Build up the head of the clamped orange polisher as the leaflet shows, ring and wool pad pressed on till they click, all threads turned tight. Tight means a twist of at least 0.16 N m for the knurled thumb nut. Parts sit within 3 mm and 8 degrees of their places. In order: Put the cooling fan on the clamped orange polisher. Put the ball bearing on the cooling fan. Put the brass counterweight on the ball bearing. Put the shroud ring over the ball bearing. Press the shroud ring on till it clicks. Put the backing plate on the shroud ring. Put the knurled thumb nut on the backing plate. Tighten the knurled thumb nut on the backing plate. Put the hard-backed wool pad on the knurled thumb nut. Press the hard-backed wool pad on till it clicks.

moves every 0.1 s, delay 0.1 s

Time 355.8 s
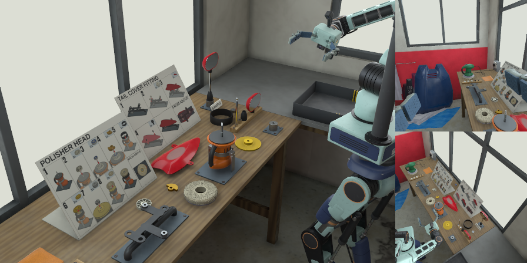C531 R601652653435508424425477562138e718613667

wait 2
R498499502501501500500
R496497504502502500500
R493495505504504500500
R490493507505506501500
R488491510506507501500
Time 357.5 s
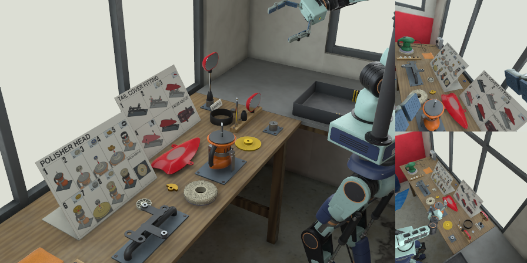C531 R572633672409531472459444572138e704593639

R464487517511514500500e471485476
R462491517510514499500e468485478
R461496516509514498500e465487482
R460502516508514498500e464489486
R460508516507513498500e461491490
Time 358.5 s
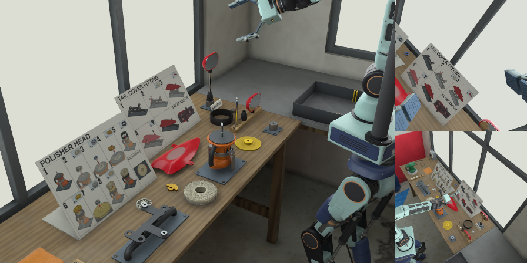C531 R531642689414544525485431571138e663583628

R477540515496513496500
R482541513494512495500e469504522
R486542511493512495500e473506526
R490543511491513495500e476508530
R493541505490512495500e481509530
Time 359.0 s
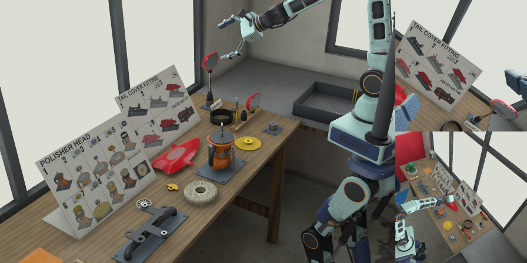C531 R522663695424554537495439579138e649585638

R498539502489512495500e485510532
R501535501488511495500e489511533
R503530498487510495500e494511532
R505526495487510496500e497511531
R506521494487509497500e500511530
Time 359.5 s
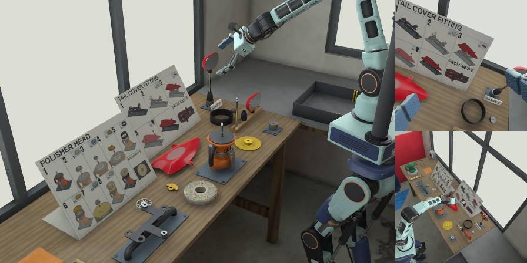C531 R522682696439570538509459591138e641590655

R507516493486508497500e503512530
R508511493487507497500e506512528
R508508492488506497500e507512526
R507504491489505498500e508511523
R507501492489504498500e509510521
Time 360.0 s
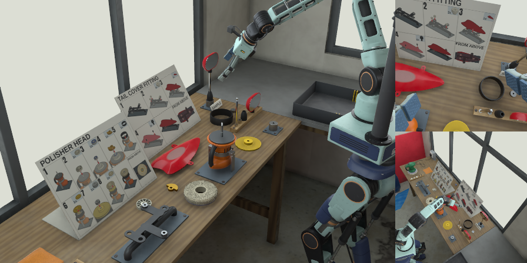C531 R526688692448581528520480596138e643596670

R507498493490504498500e509510519
R506497493491503499500e508509516
R505496494492502499500e508508513
R505496495493502499500e507507511
R504497496495501499500e505505509
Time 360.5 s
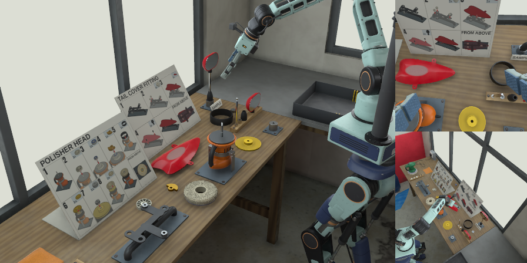C531 R530687688452586516526497597138e648602680

R502497497497501500500e504503507
R501498499498501500500e503502504
hold
R500500500
hold
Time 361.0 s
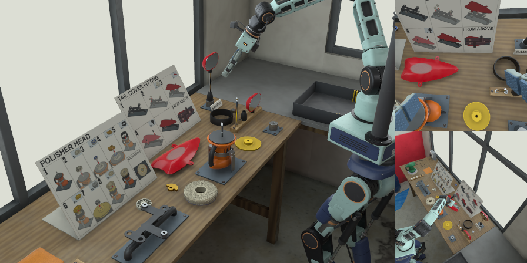C531 R530686687452587513527500596138e649602682

hold
R493497510501502501500
R486494522501504502500
R479492532501506502500
R475489538502507503500
R472488541502507504500
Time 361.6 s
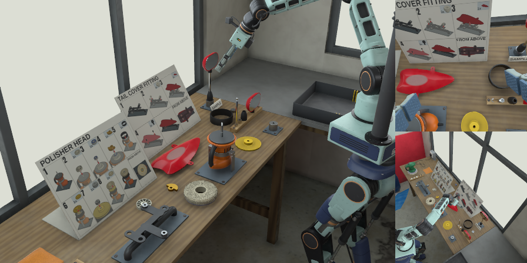C531 R523683697451585518533500594138e645605684

R472488542502508504500
R472487543502509504500
R472487541503508504500
R473487540503508504500
R475489538503508504500
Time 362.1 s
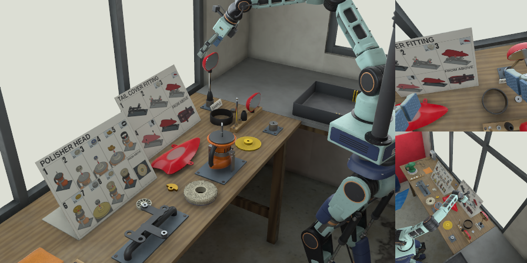C531 R507676722449581528548500588138e629615688

R480491530502506504500
R487493519502504503500
R494496510
hold
hold
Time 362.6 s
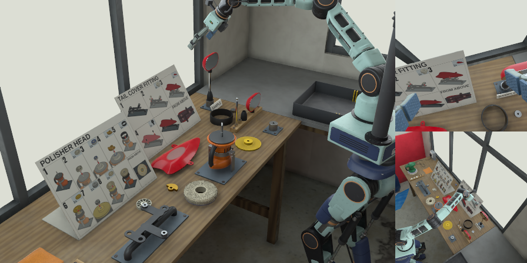C531 R500673731448579533554500584138e622620688

hold
hold
B500501500
B500504501
B500507503
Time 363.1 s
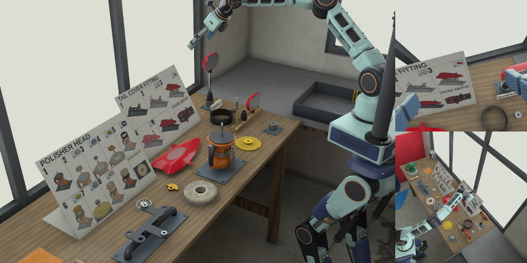C531 R500673731448579533554500584138e622620687

B499510504
B499513504
B499515505
B499518506
B499520507
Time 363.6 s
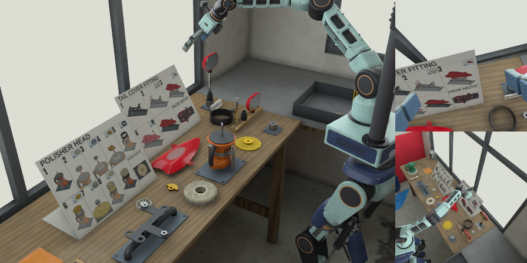C531 R492673722447579532552500585138e615620682

B499523508
B499525508
B498527509
B498529510
B498531511
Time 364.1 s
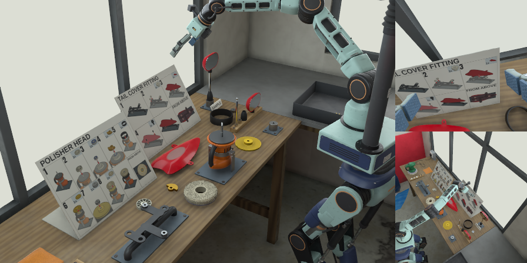C531 R480673709446579531549500587138e606620673

B498532511
R500500500 B498534512
B498535512
B498537512
B497538513
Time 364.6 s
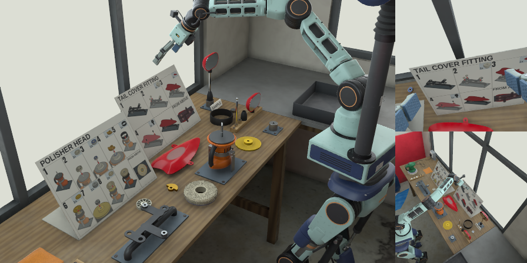C531 R463673688445579528546500589138e591620658

B497539513
B498539513
B498540513
B497541514
B497540514
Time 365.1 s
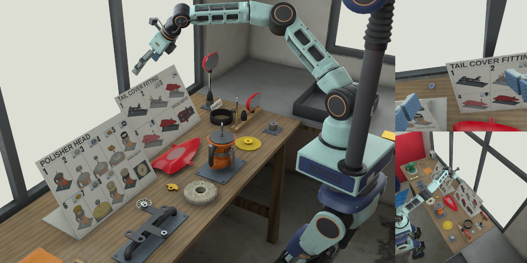C531 R445673663444579526541500591138e574620639

B498539514
B498539513
B497538513
B497538513
B498537513
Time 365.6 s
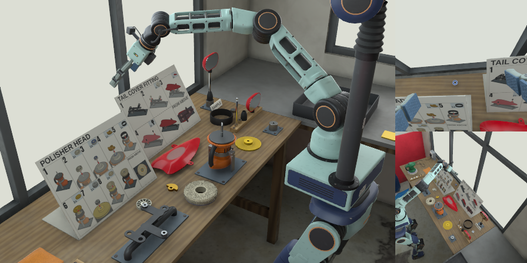C531 R428673636443579523536500593138e558620619

B498536512
B498534511
B498532511
B498531511
B498529510
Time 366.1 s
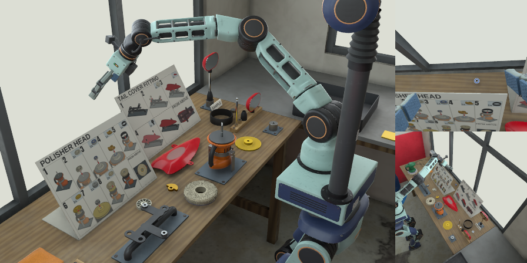C531 R414673613442579520532500595138e544620601

B498526509
B499524508
B499522507
B499520507
B499517506
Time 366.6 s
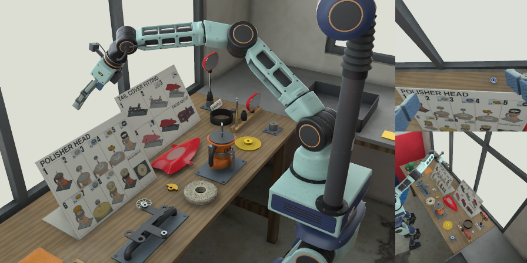C531 R404673594441579518529500596138e533620585

B499514505
B499512504
B500509503
B500506502
hold
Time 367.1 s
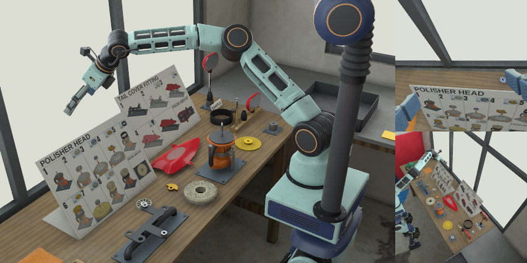C531 R400673586441579517528500596138e529620580

hold
hold
hold
hold
R507510498500502499460
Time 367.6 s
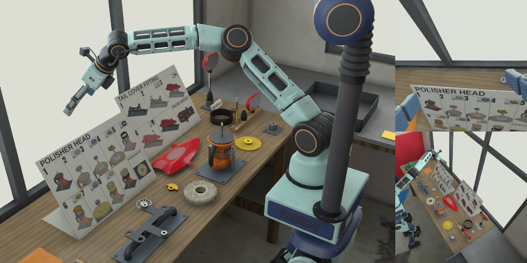C531 R400673587441579517528500596138e529620580

R514521497499504499460
R520531496499507498460
R525538495498508497460
R526542493498508497460
R527542494498509497472
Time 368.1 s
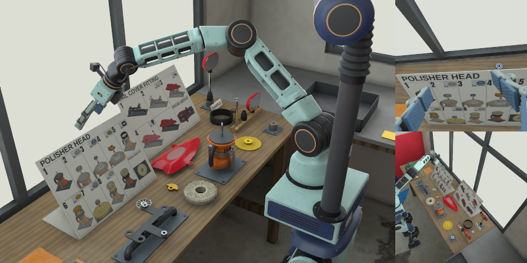C531 R409688584445581522538501593096e533617580

R527541494498509497500
R527542493498509497500
R527542493498509497500
R527541493498508496500
R528542493498508496500
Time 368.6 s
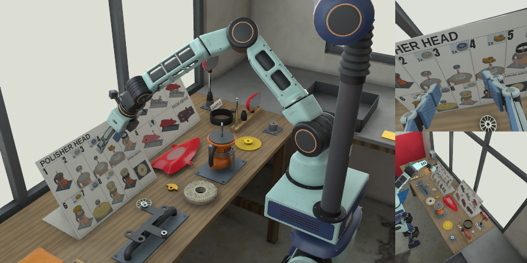C531 R424711581454584528553501585075e534613577

R527542493498509497500
R526541493498509497500
R527542493498509497500
R527542493498509497500
R527542493498509497500e488514502
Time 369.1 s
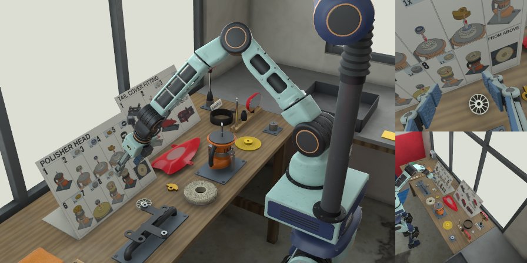C531 R439734578463587532566501575075e530615574

R524541494498507497500e487517503
R520539496498506497500
R511531496499504498500
R505523498
R501512500
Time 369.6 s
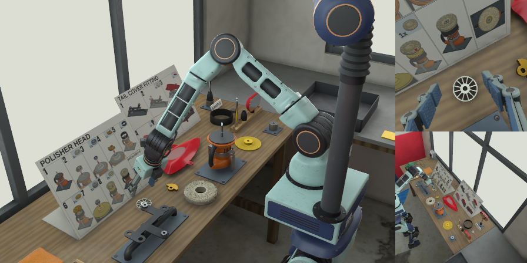C531 R448754575471590533574500567075e523623574

hold
hold
R501511498
R502521497499500500500
R502523498
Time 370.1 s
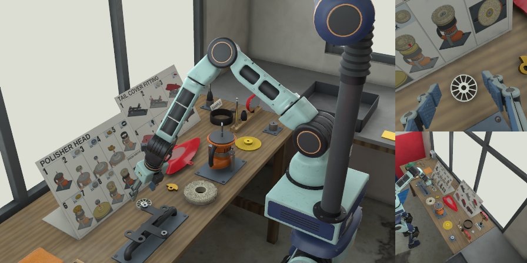C531 R449759575471590533574500567075e521626574

R501518499
R500516499
R500514499
R500507500
hold
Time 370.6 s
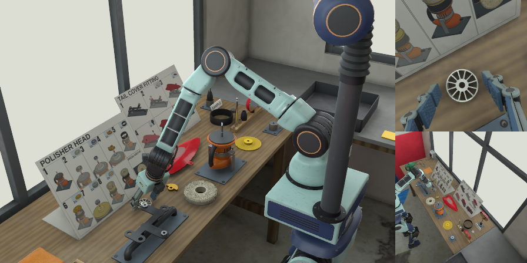C531 R449768574471590532574500567076e516634575

R500500501
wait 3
R500500501
R499500502501500500500
hold
hold
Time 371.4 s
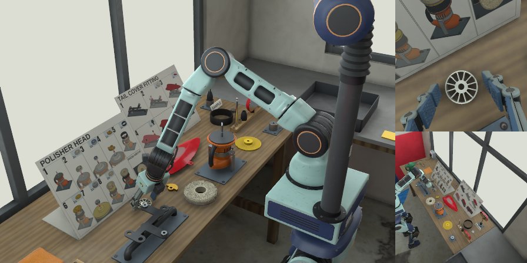C531 R449768575471590533574500567075e516634575

hold
R500500500500500500470
hold
hold
hold
hold
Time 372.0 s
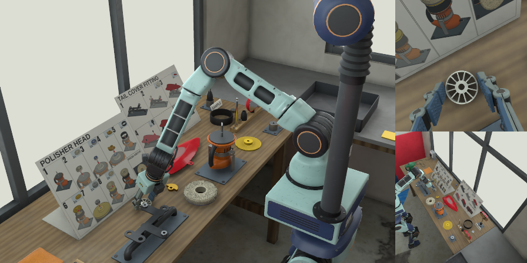C531 R449768575471590533574499567055e516634574

hold
hold
hold
R501488501
R503475502
